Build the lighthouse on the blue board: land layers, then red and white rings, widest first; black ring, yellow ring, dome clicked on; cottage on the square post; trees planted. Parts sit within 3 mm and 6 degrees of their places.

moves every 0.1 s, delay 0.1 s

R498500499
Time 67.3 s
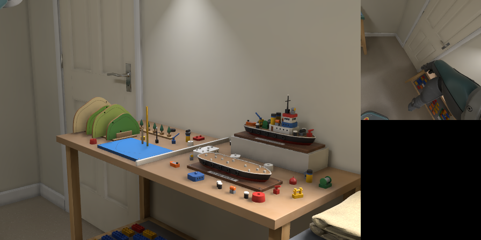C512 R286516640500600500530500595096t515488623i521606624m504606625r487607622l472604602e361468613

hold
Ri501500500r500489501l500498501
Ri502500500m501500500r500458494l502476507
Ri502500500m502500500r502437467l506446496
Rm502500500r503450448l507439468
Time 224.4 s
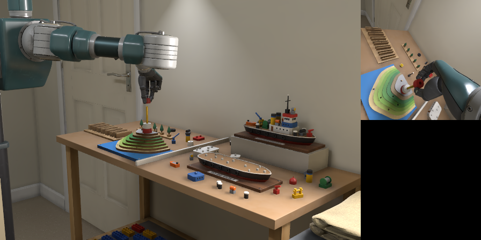C512 R469566665497600500529501596021t515527624i524562626m507563625r490542556l478542551e488515562

R498513498501500502500
R498519500
R498526500
R498532499
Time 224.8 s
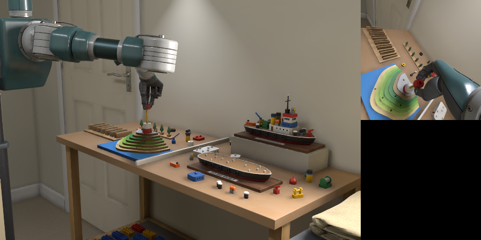C512 R469572664494600502529500596021t515527624i524563626m507564625r490542556l478542551e487517560

R498532499
R497525499
R497516499
R497508499
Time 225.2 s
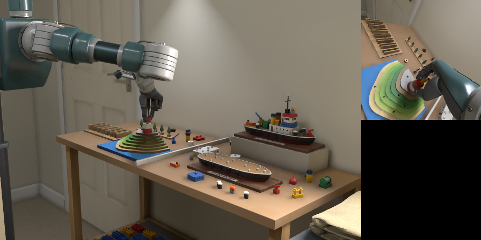C512 R469584664494600502529500596021t515528624i524563626m507564625r490542556l478542551e487522561

hold
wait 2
Rt501507498i499495498m499497499
R498501499t501500500i500499500m500499500
Rt500499500i500501500m500501500
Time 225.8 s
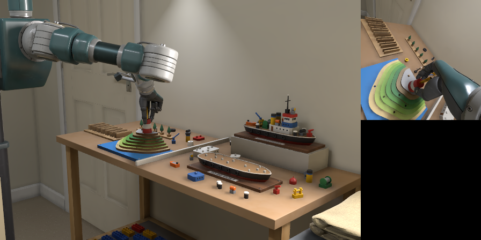C512 R469585664494600502529500596021t514528624i524563626m506564625r490542556l478542551e486523561

Rt500498500i500501500m501502500
Rt500498500i500502500m500502500
R498499500t500497500i500502500m500503500
R498492500t500492500i499511499m500509500r500500503l501498502
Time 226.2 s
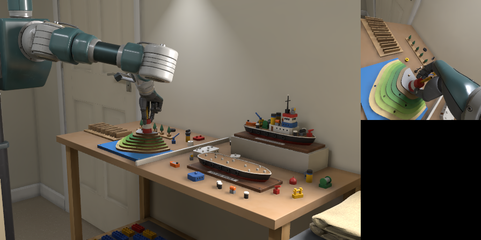C512 R469585664494600502529500596026t514525624i524566627m507567625r490542556l478542551e486523561

R500484500t501490500i499514499m500514500r500499504l501498503
R510477496500503499500t501493500i499510499m500508500r500497505l500498506e500485492
R523474492500507499500i500503500r500499505e498484487
R537478488500511499500r500500504l500499503
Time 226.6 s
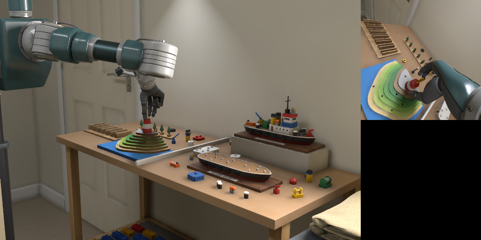C512 R472579663495600502531500595048t515516624i523579625m507579625r490540561l478539556e486520560

R545486487499513499500r500501503l501500502
R549498495499515498500r500500502l501500502
R547510506498516498500r500500502
R540521519498515498500
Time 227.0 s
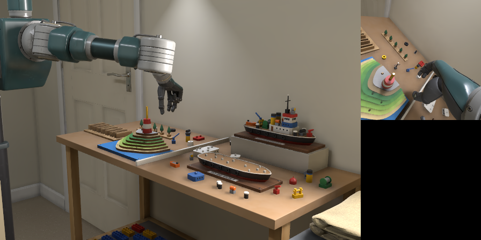C512 R491575660497600502549500587047t515516624i524578626m507578625r490540565l479539559e485517555

R534528528499514498500e508513535
R529532532499513498500e507515540
R526533531499512498500e505516542
R518537523500510498500
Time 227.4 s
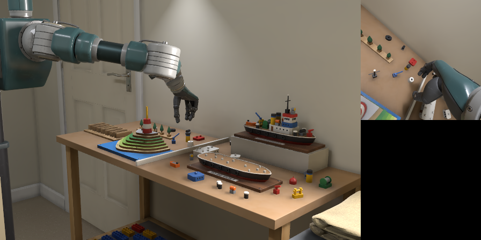C512 R506586671498600500565502576047t515516624i524578626m507578625r490540566l479539559e488522568

R510539514500508498500
R503532506
R500520502500502499500
R498509500
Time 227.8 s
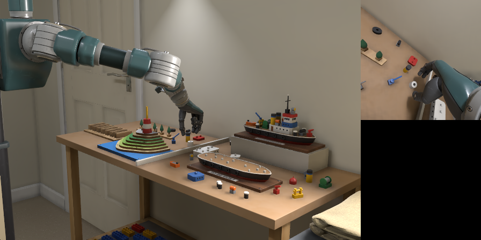C512 R510600677499600500572501569047t515516624i524578626m507578625r490540566l479539559e488529579

R498503500
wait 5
R498499500
hold
hold
hold
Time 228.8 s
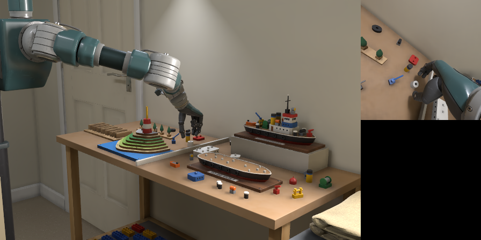C512 R510602677499600500573501569047t515516624i524578626m507578625r490540566l479539559e488531580

R500504500t500505500i500494500m500495500
R502509500
R502515500500500499500t500505500i500494499m500495500
R502518500t500504500i500493500m500495500
R500516500t500504500m500495500
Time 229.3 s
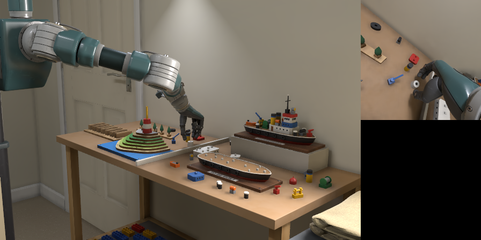C512 R511605677500600500573500569037t515520624i524572626m507573625r490540566l479539559e487532580

R500511500t500504500i500495500m500495500
R499505500t500504500i500494500m500495500
Rt500504500i500494500m500495500
Rt499504500i500494500m500495500
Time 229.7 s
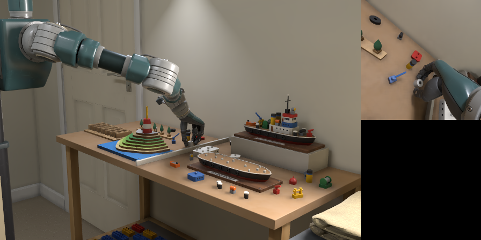C512 R512611677500600500573500569026t516525624i524565626m507567625r490540566l479539559e486535582

Rt499505500i500494500m500495500
Rt499500500i500498499m500495500
Rt500499500m500495500
Rt501505499i499496499m500499500
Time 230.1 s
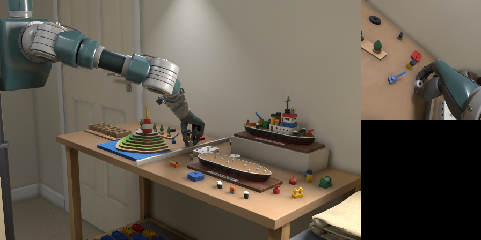C512 R512611677500600500573500569019t514527625i524560626m507561625r490540566l479539559e486535582

Rt502512498i499494499m500499499r500500499l500500499
Rt502515496i499493498m499498498r500500497l501500497
Rt501513497i499493498m499496498
R498499500t501513497i499491498m500495498r500500497
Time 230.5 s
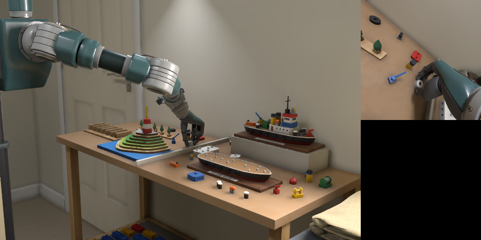C512 R512611677500600500573500569017t515528625i524559626m506561625r490540565l479539558e486535581

R498492500i498491497m500495498r500500497l500500497e502493501
R498483500
R493469497501497500500t502513497i498491497r500500497
R486459492500493500500r500501497l500501498
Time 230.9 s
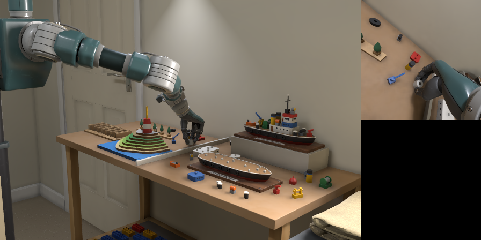C512 R512607677500600500573500568016t514528625i524559626m506560625r490540561l479539555e487532581

R482452488500490500500
R479451486500488501500t503515496r500501498l500501498
R476452486500488501500t503516496i497490497m500495498r500501498
R473453487499487501500i497489496l500501499e499478476
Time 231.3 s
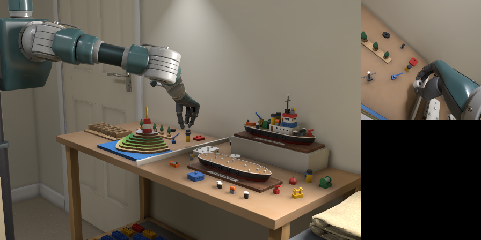C512 R505589672500600500564500577016t514528625i525559626m506560625r490541558l479540552e488524571

R467457489499487501500r499501499l500501499e499478481
R461463491500487501500r499501499l500501499
R454471493500487501500
R451476495500487501500
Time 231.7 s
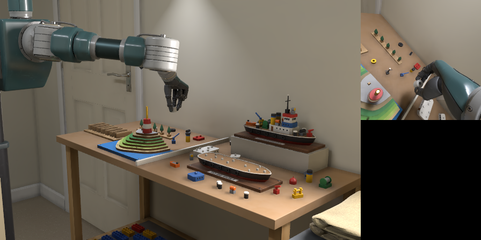C512 R492572667500600500548500588016t514528625i524559626m506560625r490542556l478541551e488516563

R451481497499488501500
R455486497499489501500
R468495499500492501500
R483502499500496500500
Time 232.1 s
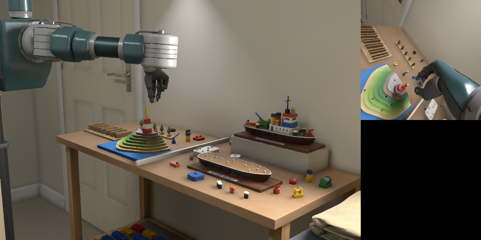C512 R473564665499600499532501595016t514528625i524559626m506560625r490543556l478542551e488514562

hold
R497501500
hold
hold
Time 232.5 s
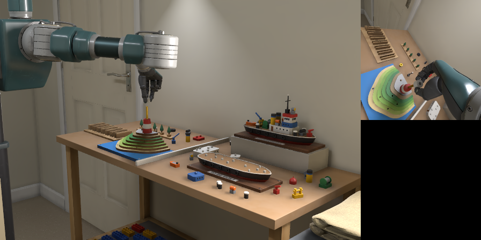C512 R469565664499600499529501596016t514528625i524559626m506560625r490543556l478542551e488514562

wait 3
R499504500502500501500
R499507500503500502500
R499510499503500502500
R499510499
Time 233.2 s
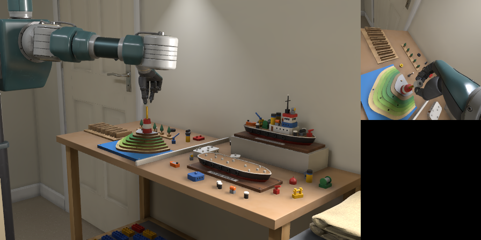C512 R469566664497600501529499596016t514528625i524559626m506560625r490543556l478542551e487515561

R498514500
R498518500t504516495
R498523500
R498525499
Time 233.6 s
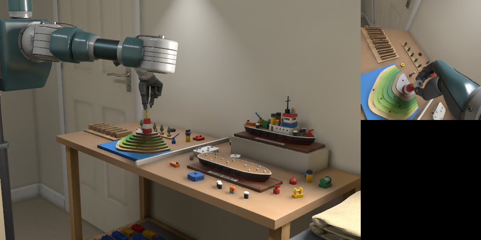C512 R469572665497600503529498596016t514528625i524559626m506560625r490543556l478542551e487518560

R498519500
R498512500i498488495e500501499
hold
R498501500
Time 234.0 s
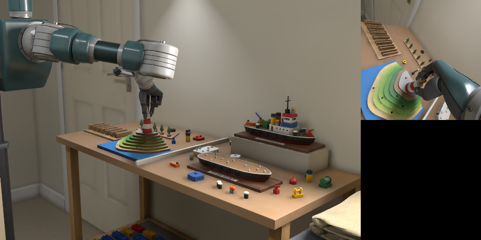C512 R469580665496600503529498596016t515529624i524559626m506560625r490543556l478542551e487521561

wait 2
Rt502508498i499494498m500498499
R498501500t500499500i500499500m500499500
Ri500501500m500501500
Rt500499500i500502500m500502500
R498500499t500498500i500502500m500503500
R498499500t500497500i500503500m500503500
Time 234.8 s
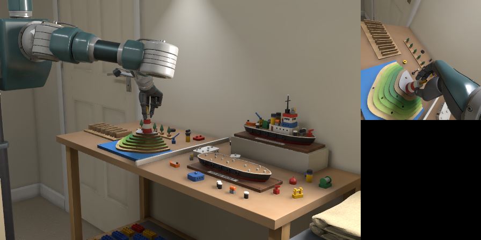C512 R469580665497600503529498596020t514527624i525561626m506561625r490543556l478542551e487520561

R499492500t501493500i499511499m500510500r500500503l500499503
R499483500t501491500i499514499m500513500r500499504
R499467500t501495500i499511500m500509500r500498507l501498506
R499457503500502500500i500505500l501499504
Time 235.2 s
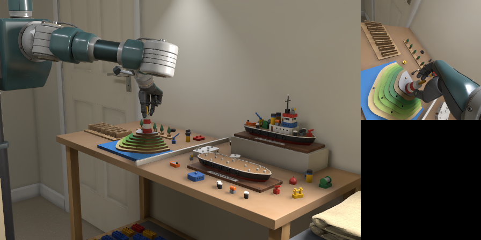C512 R469577664497600503529498596036t515520624i524570625m506571625r490542558l478541553e487519560

R500458516500504500500i500501500r500500503l500500503
R501470531499506500500r500500502l500500502
R502493543499508499500r500500502e508498549
R504513549499509499500e506506551
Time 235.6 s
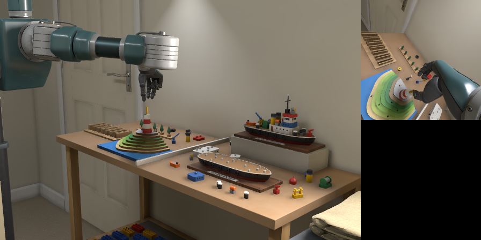C512 R469562670497600503534498594042t515518624i524575625m506575625r490541564l478540557e489515567

R507524549499510499500r500500502l501500501e502511552
R510526548499510499500e498514551
R513525547500510499500e495514547
R516526547500509499500e492514545
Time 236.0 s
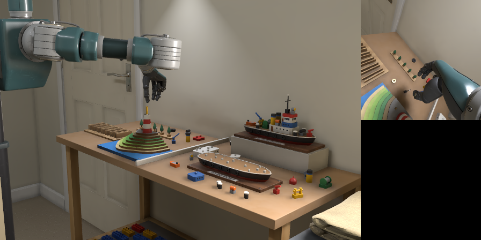C512 R472569691497600501546500589042t515518624i524575625m506575625r490541566l479539559e489518589

R518527546500509498500e489514545
R518527546500510498500
R517526546500510499500
R518526546500509499500
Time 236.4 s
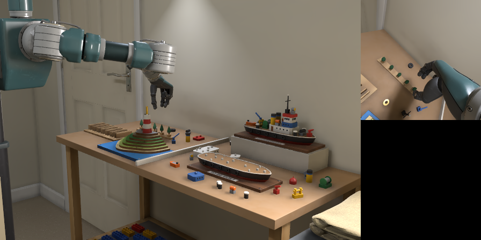C512 R479580710498600501558501582042t515518624i524575625m506575625r490541566l479539559e485524609

R518526546500509498500
R517527545500509498500
R514531536500508498500e465514545
R510534524501507499500e468514535
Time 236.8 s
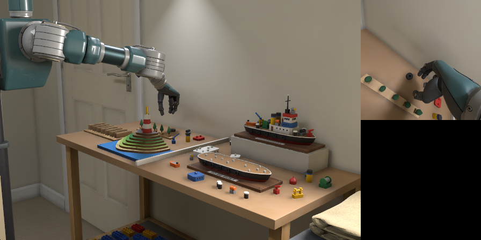C512 R487591730498600500568501573042t515518624i524575625m506575625r490541566l479539559e473530629

R505530511501504499500
R502521502
R500511498
hold
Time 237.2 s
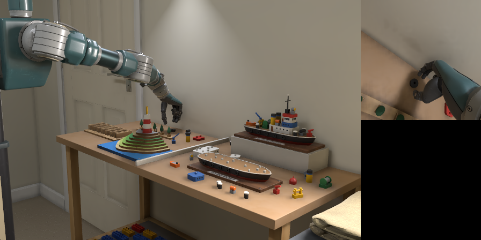C512 R489603737499600500573501569042t515518624i524575625m506575625r490541566l479539559e464534638

R499500500500500499500
R499500500
hold
hold
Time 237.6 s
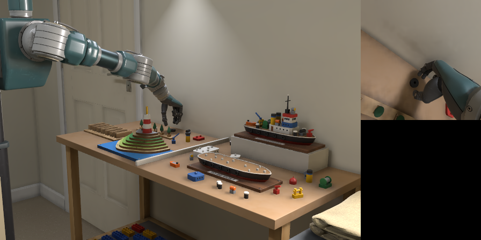C512 R490604737499600500573500569042t515518624i524575625m506575625r490541566l479539559e463535639

hold
hold
R501507501
R503515504
R502518504
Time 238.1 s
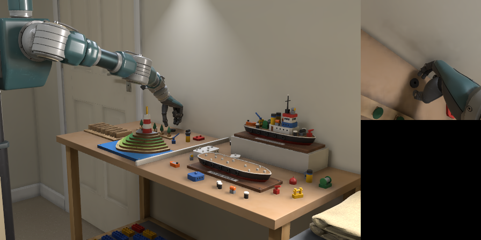C512 R490606737499600500573501569042t515518624i524575625m506575625r490541566l479539559e462535639

R500515502500501499500
R499509499
hold
hold
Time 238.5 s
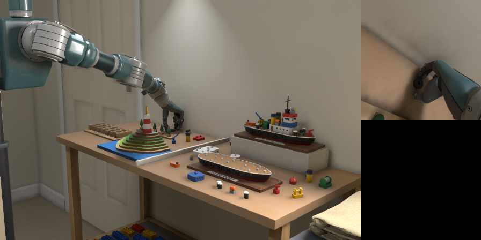C512 R491611738500600500573500568042t515518624i524575625m506575625r490541566l479539559e457539643

hold
Rt499503500i500498500m500498500
Rt499505500i500495500m500495500
hold
Rt500505500i500495500m500495500
Rt500505500i500495500m500495500
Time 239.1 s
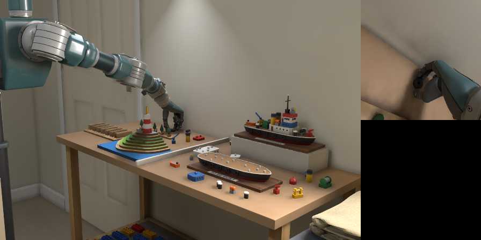C512 R491611738500600500573500568035t515521625i524571625m506571625r490541566l479539559e457539643

Rt500505500i500495500m500495500
Rt500506500i500495500m500495500
Rt500501500i500495500m500495500
Rt500506498i499499499m500499499r500500499
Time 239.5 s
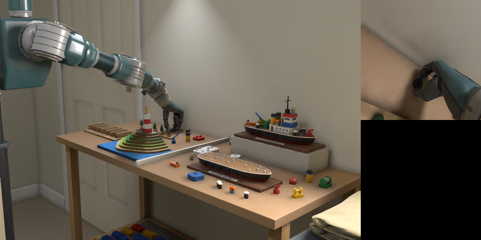C512 R491611738500600500573500568027t515524625i524566625m506566625r490541566l479539559e457539643

Rt501512497i499497499m500497498r500500497l500500499
Rt501518495i499495498m500495497l500500497
Rt501516496r500500497
Ri499493498m500493498r500500497l501501498
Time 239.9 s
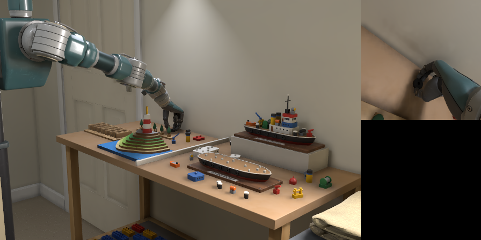C512 R491611738500600500573500568025t515526624i524566625m506566625r490541564l479540557e457539643

Rt501514497r500500497l501501498
Rr500500497l501501498
hold
Rr500501497l500500498
R498498499
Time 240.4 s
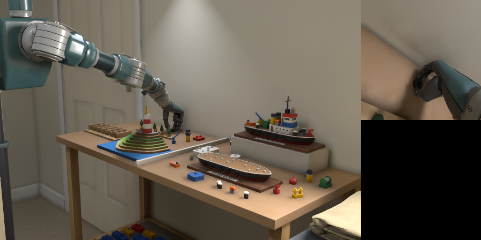C512 R491611738500600500573500568025t515526624i524566625m507565625r490541560l479541554e457539643

R498491499r500501497l500500498
R498482498500499500500
R495470491500497500500
R490462481500495500500m499493497r500501499l500501499e535482470
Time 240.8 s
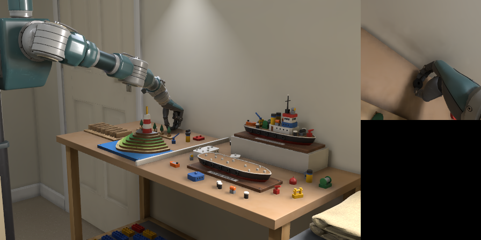C512 R491608738500600500573500568025t515526624i524566625m507565625r490542557l479541552e460537641

R487456472500493501500e539478463
R485455468500491501500e535477461
R484455465500491501500
R483457463499491501500
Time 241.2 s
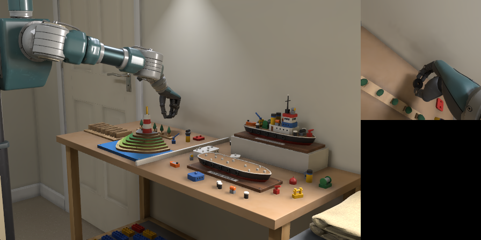C512 R487591728500600500566500575025t515526624i524566625m506565625r490542556l478542551e475529626

R483461460499490501500
R483465457499490501500
R483470452499490501500e517483452
R483474449499490501500
